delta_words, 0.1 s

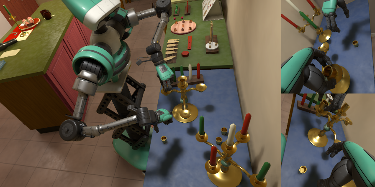R -68 814 576, 0 100 0, 66 0 76, 70, tips 15 4 125, 24 89 126, 6 89 125, -10 40 66, -21 39 59. L -30 773 798, -1 100 3, -41 -3 91, 35, tips 15 -22 124, 24 -72 125, 6 -72 125, -10 -39 65, -21 -39 59. Base. Camera 1022, -15 70 70, 98 22 0

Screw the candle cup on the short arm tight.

R right 0t500500500i500500500m500500500r500500500l499500499 L right 1 up 1 near 1 ccw 28 tipright 1 open 1t500500500i500499501m500499501r500499501l501500500 B500500500
